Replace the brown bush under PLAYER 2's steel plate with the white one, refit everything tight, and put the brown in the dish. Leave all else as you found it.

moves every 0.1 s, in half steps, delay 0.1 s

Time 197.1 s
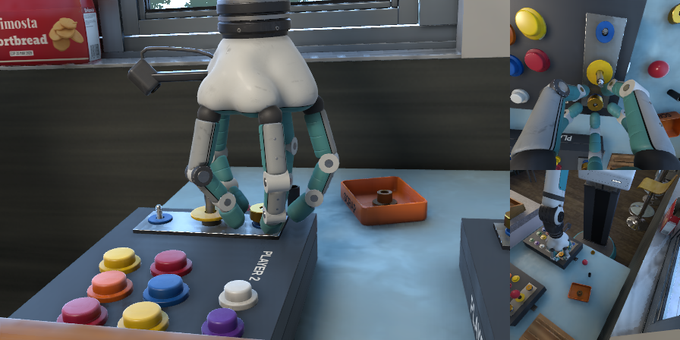C517 R500546371500600500586500551041t500472646i527491647m517524646r483523646l473491646e435405374

R498498498500480500500t500508497i488504495m493490496r506491496l510503496
Rt500501500i498500500m499499500r500499500l501500500
Rt500503499i497501499m498497499r502498499l503501499
Rt500497501i504499502m502502502r499502502l498500502
Rt500500501i501500501m501501501
Rt500503501i497501501m498498501r501498501l502501501
Rt500508500i493502500m496495500r504495500l506502500
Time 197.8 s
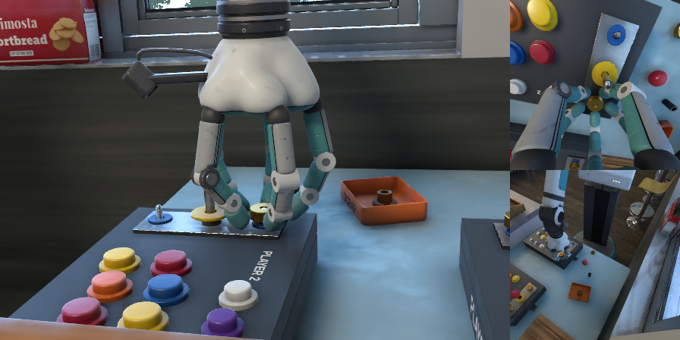C517 R500546371500600500580500560034t500475646i523493646m515520646r485520646l476492646e435405374

Rt500508500i491503500m494492500r506492500l509503500
Ri495501500m497496500r503496500l505501500
Rt500499500i501500500m500500499r500499500l505501500
Rt500506497i492503496m495493496r505494496l507502496
Rt500514492i481506488m488483488r512484488l518506489
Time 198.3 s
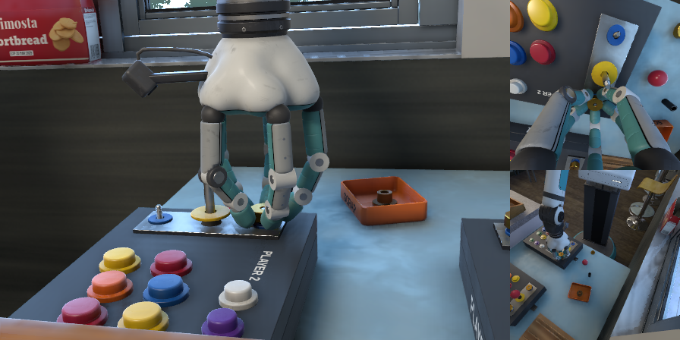C517 R500546371500600500580500560023t500481647i518494647m512516647r488516647l482494647e435405374

Rt500517491i477507486m485480486r514481486l521507486
Rt500516491i478507486
hold
R500498500500510498500t500518490i476508484m484479484r515479485l522508485
R500498500500524498500t500520488i473508481m482477481r516477482l525509482
R500496500500534500500t500522486i471509479m480476479r517475480l527510480
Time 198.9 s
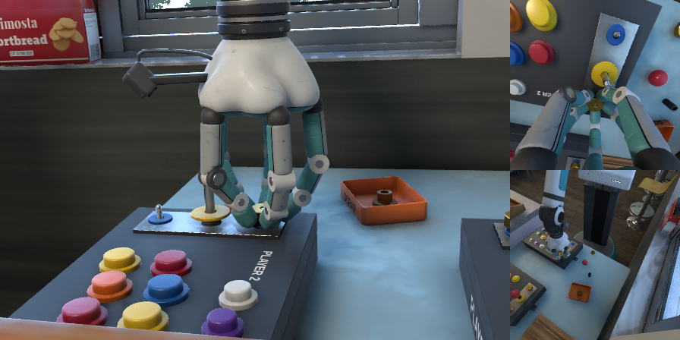C517 R500546371500600500581500558019t500483646i516495646m512514646r490515646l484494646e435405374

R498498500500540500500i471510479
R498498500500542500500i472511479m479477479l527508480
R500496498500542500500i473513479r514473479l528506480
R500496498502538500500r512472479l529503480
R500496498502530498500i475516480m478480480r510471480l529501481
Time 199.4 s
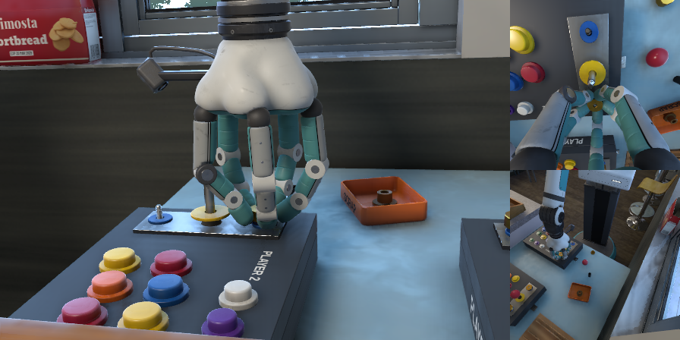C517 R500546371499600500596501527019t500484646i514491646m513512646r494517646l483498646e435405374

R498496498500516498500i475518479m477481480r509471480l529500480
hold
R498496498500502500500i476519479m476482480r508470480l530499480
hold
Rt500517490i479513484m484484486r509477485l522502486
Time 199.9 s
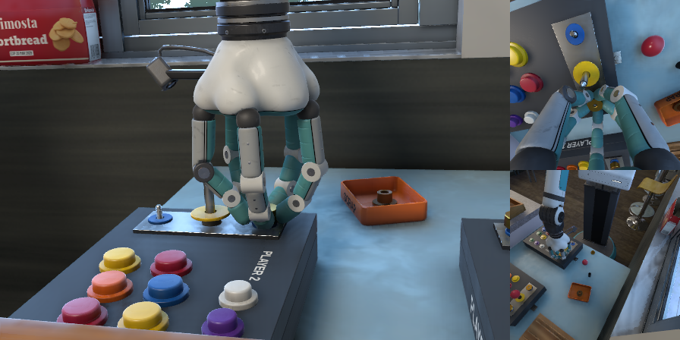C517 R500546371500600500599500514018t500484646i514491646m513512646r494517646l483498646e435405374

Rt500506497i493505496m494494496r503491496l508500496
Rt500499500i500499500m501500500r501500500l500501500
Rr500501500l499500500
Ri500500499m500500499
Rt500500499i500501499m499501499r499500499l500499499
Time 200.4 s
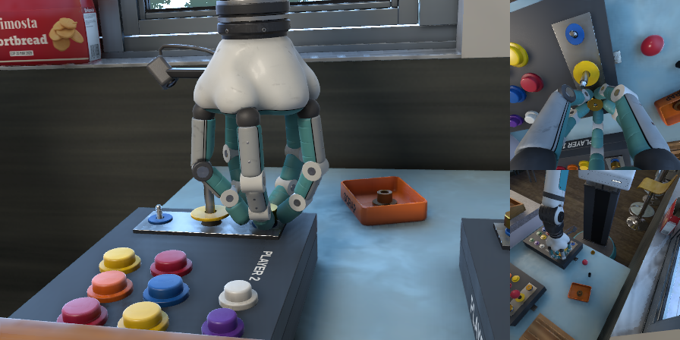C517 R500546371500600500599500513023t500481647i515489647m515513647r493519647l481498646e435405374

Rt500498499i502500499m500502499r498501499l498499499
Rt500493500i508500500m502506500r494504500l494496500
Rt500493500i509501500m501507500r492504500l494495501
Rt500496500i506502501m500505501r494501501l497496501
R498496500t500499500
R498486500
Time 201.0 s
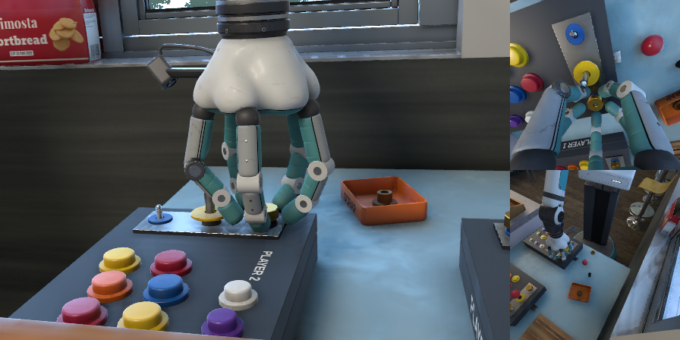C517 R500546371500600500599500513034t500475646i523490646m516519646r487522646l476494646e435405374

R498474498
R498458498
R498448498
R496448502500494500500
R491460509500484500500
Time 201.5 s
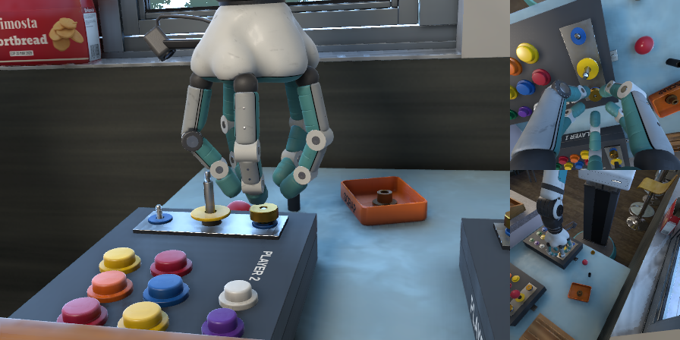C517 R500538371500600500599500513035t500474646i524491647m516520647r485521647l476493646e431400374

R476474528500466500500
R462482549500450500500
R445490569500434500500
R436498579500422500500
R432506584500418500500
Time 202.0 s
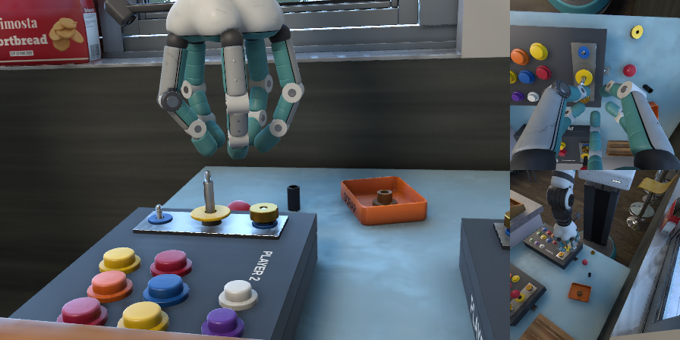C517 R494531379500600500591500541035t500474646i524491647m516521647r485521647l476493646e424392379

R434514583500416500500
R436528579500416502500
R441542571500420502500
R456556552502434502500
R470560532502450500500
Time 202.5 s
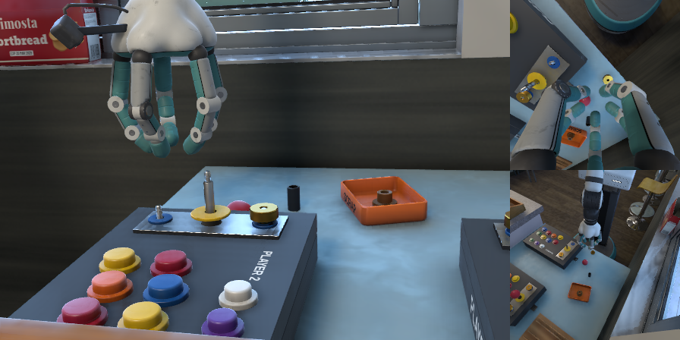C517 R476538403500600499531501595035t500474646i524491647m516520647r485521647l476493646e420390391

R485548515502470500500
R492532505500486500500
R498514500
hold
hold
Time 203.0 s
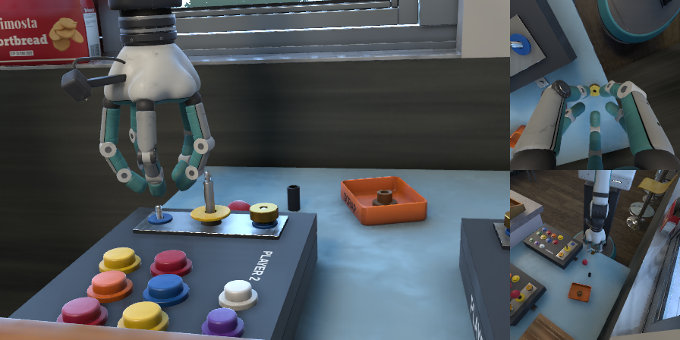C517 R472549408500600500505500600035t500474646i524491647m516521647r485521647l476493646e426396395

hold
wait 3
R498500496502496500500
R498502496502492500500
R498514496500494500500
R498526498500496500500
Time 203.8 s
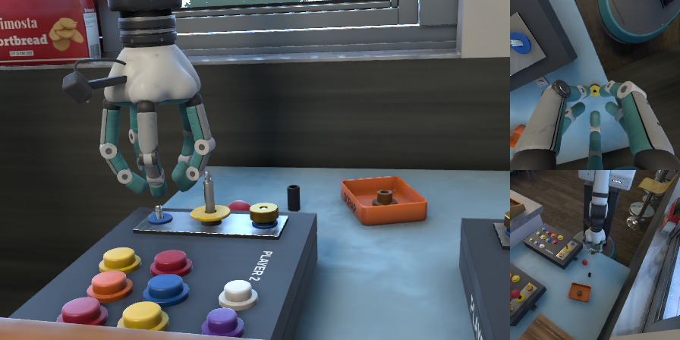C517 R472549407500600500502500600035t500474646i524491647m516521647r485521647l476493646e426396395

R498538498500496500500
R498540498
R498532498
R498520498
R498508498
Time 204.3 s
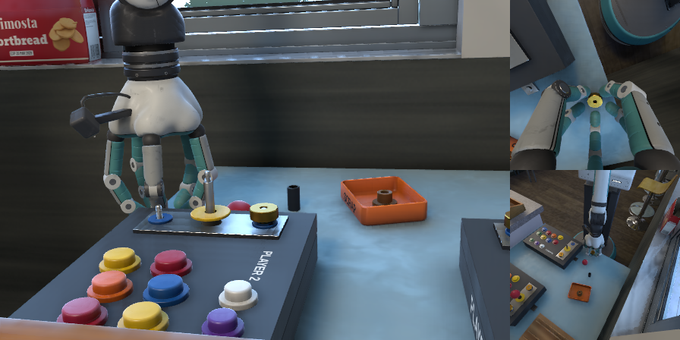C517 R472558407499600500500500600035t500474646i524491647m516521647r485521647l476493646e431403396

hold
hold
Rt500501500i499501500m498499500r501498500l501500500
Rt500504500i495502500m496496500r503495500l504501500
Rt500504500
Rt500504500i495502500m497495500r503495500l504501500
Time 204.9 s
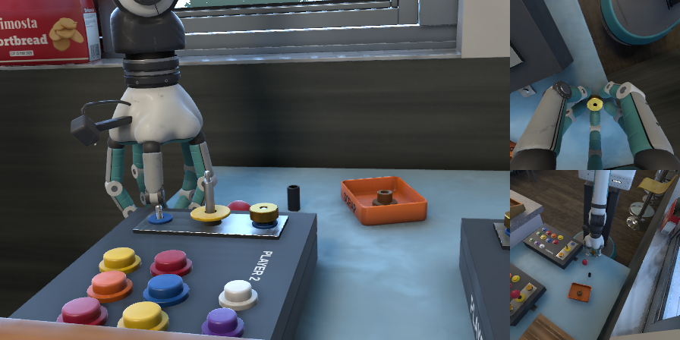C517 R472559407500600500500500600030t500477646i522493647m513519647r487519647l478493646e432404396

Rt500504500i495502500m497495500r503495500l505501500
Rt500504500i495502500m497495500r503495500
Rt500499500i499501499m499499499r501499499l505501500
Rt500502499i496502498m497496498r503496498l503501499
Rt500506497i492503495m495493495r506493495l507503496
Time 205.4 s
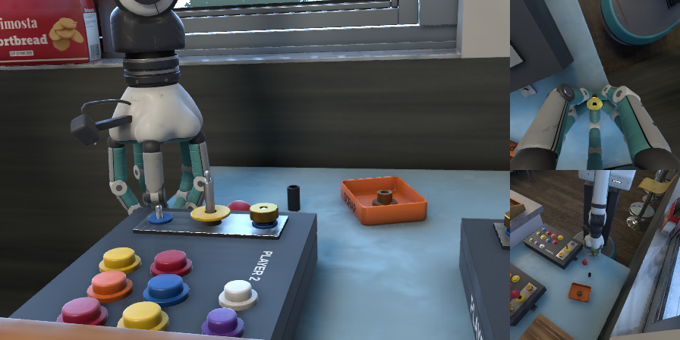C517 R472559407500600500500500600023t500479647i518494647m511515647r489515648l482494647e432404396

Rt500510495i487504493m492489493r508489493l511504493
R500496498i487504493m492489493r508489493l511504493
R500488500
R498476498500498498500
R498458496500494500500
